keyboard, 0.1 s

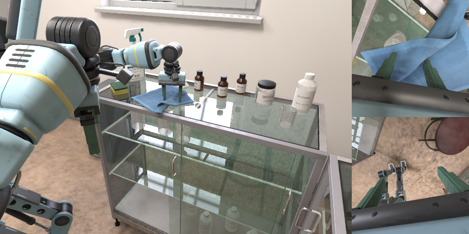R -184 305 456, 0 100 1, 28 1 -96, 110. L -16 473 975, 0 100 0, -100 0 7, 57. Camera 1453, 0 50 86, 100 0 0

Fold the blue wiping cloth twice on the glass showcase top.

L> f2
